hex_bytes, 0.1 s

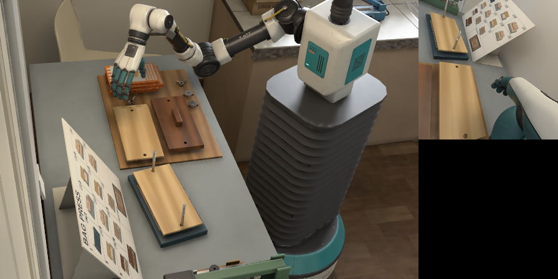R -112 1107 1447, 5 100 -6, -35 -4 -93, 96, tips 16 -23 117, 21 116 118, 4 116 120, -13 117 115, -27 111 97. Base. Camera 1251, 8 67 74, 99 -12 0

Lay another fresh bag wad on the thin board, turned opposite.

7B971281680A7F471E013800800800800800800800800800800800800800800800800800800
